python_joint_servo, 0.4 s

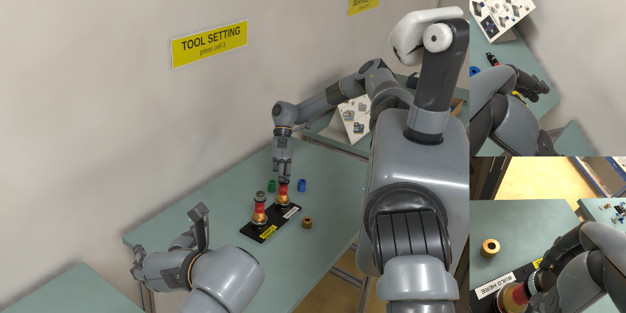R joints 33 93 -77 72 -34 74 43, 383 -489 1005, -1 0 -100, -17 99 0, 29, tips 17 22 123, 25 68 125, 6 68 124, -14 43 56. L joints -17 49 36 128 -92 67 -103, 443 258 1309, 32 -90 -30, -80 -43 42, 96, tips 17 13 122, 29 -106 123, 6 -107 125, -18 -107 121. Torso joints 831. Base. Camera 166 764 1807, 26 -83 -50, -95 -31 1
right.servo_j([0.582, 1.632, -1.348, 1.263, -0.592, 1.293, 0.752])
right.gripper.move(0.029)
right.move_thumb(0.017, 0.022, 0.123)
right.move_index(0.025, 0.068, 0.125)
right.move_middle(0.006, 0.068, 0.124)
right.move_ring(-0.014, 0.043, 0.056)
left.servo_j([-0.302, 0.850, 0.636, 2.242, -1.598, 1.177, -1.791])
left.gripper.move(0.096)
left.move_thumb(0.017, 0.013, 0.122)
left.move_index(0.029, -0.106, 0.123)
left.move_middle(0.006, -0.107, 0.125)
left.move_ring(-0.018, -0.107, 0.121)
torso.move(0.831)
base.move(0.000, 0.000, 0.000)

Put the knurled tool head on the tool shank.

right.servo_j([0.346, 1.878, -1.332, 1.658, -0.053, 0.678, 1.020])
right.gripper.move(0.014)
right.move_thumb(0.021, 0.051, 0.115)
right.move_index(0.025, 0.053, 0.121)
right.move_middle(0.006, 0.056, 0.119)
right.move_ring(-0.013, 0.042, 0.056)
left.servo_j([-0.301, 0.851, 0.634, 2.240, -1.599, 1.177, -1.791])
